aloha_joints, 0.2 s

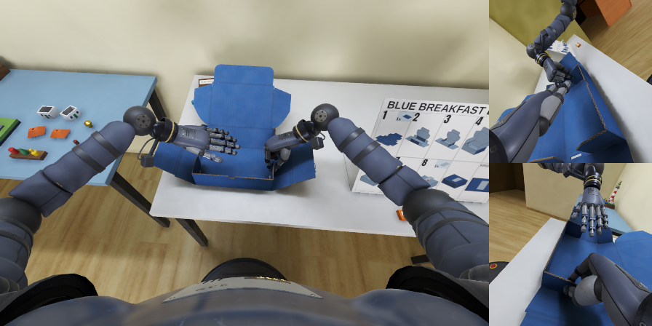R joints 36 33 -46 87 86 -76 -38, 460 -101 49, -33 11 -94, 24 97 2, 0, tips 15 41 123, 17 51 125, 6 45 63, -10 42 56, -22 41 51. L joints 38 43 -51 98 89 -59 -59, 487 113 82, 12 -17 -98, -1 99 -17, 29, tips 56 -104 74, 27 -143 97, 4 -154 102, -17 -145 97, -40 -123 85. Torso joints 719. Base. Head -1 58. Camera 118 -1 635, 53 -1 -85, -2 -100 0
[0.667, 0.755, -0.884, 1.717, 1.558, -1.038, -1.025, 0.31, 0.056, -0.104, 0.074, 0.027, -0.143, 0.097, 0.004, -0.154, 0.102, -0.017, -0.145, 0.097, -0.040, -0.123, 0.085, 0.635, 0.571, -0.796, 1.512, 1.508, -1.334, -0.663, 0.00, 0.015, 0.041, 0.123, 0.017, 0.051, 0.125, 0.006, 0.045, 0.063, -0.010, 0.042, 0.056, -0.022, 0.041, 0.051, 0.719, 0.000, 0.000, 0.000, -0.021, 1.017]

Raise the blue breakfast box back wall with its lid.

[0.547, 0.694, -0.754, 1.483, 1.887, -1.054, -1.524, 0.30, 0.056, -0.104, 0.075, 0.027, -0.143, 0.097, 0.004, -0.155, 0.100, -0.017, -0.145, 0.097, -0.040, -0.123, 0.085, 0.630, 0.571, -0.799, 1.510, 1.501, -1.329, -0.669, 0.00, 0.021, 0.079, 0.100, 0.026, 0.015, 0.099, 0.006, 0.045, 0.062, -0.010, 0.042, 0.056, -0.021, 0.041, 0.051, 0.719, 0.000, 0.000, 0.000, -0.021, 1.017]
